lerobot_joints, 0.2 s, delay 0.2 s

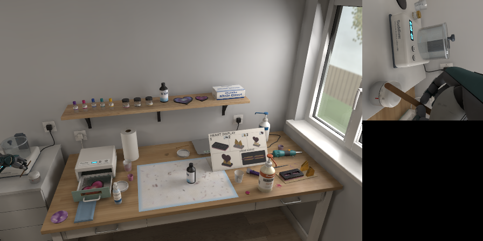R joints -82 20 117 -10 -48, 161 580 237, 50 33 -80, -47 88 6, 0, tips 18 36 106, 19 57 107, 6 45 64. Torso joints 611. Base. Camera 964 -698 1121, 6 89 -45, 100 -8 -2
{"j1.pos": -81.5, "j2.pos": 20.4, "j3.pos": 116.6, "j4.pos": -10.0, "j5.pos": -48.3, "grip.pos": 0, "thumb_x.pos": 17.8, "thumb_y.pos": 36.4, "thumb_z.pos": 106.1, "index_x.pos": 18.6, "index_y.pos": 56.6, "index_z.pos": 107.3, "middle_x.pos": 6.4, "middle_y.pos": 44.6, "middle_z.pos": 64.3, "t1.pos": 610.6, "forward.pos": 0.0, "left.pos": 0.0, "turn_left.pos": 0.0}

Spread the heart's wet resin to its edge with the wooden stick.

{"j1.pos": -81.4, "j2.pos": 20.4, "j3.pos": 116.6, "j4.pos": -10.0, "j5.pos": -48.3, "grip.pos": 1, "thumb_x.pos": 18.0, "thumb_y.pos": 39.2, "thumb_z.pos": 104.6, "index_x.pos": 18.5, "index_y.pos": 54.0, "index_z.pos": 106.2, "middle_x.pos": 6.4, "middle_y.pos": 44.1, "middle_z.pos": 64.7, "t1.pos": 610.6, "forward.pos": -14.8, "left.pos": 0.0, "turn_left.pos": -0.2}
